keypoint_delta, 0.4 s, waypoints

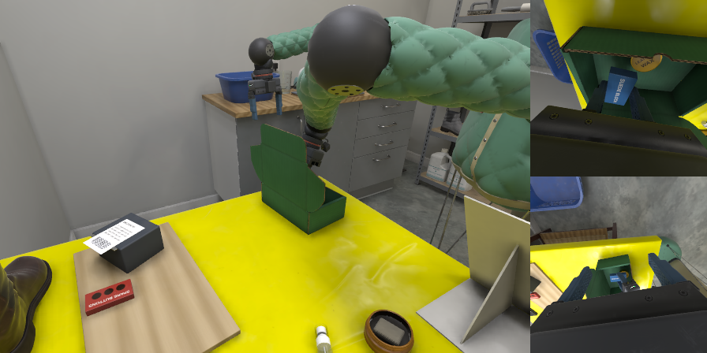R 4 256 1044, 9 99 -11, 80 0 60, 100. L 95 433 859, -36 92 -19, 44 -1 -90, 39. Base. Camera 1267, -1 44 90, 100 1 0

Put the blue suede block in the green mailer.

R500500499 L490559513497500505501500495 B500500500
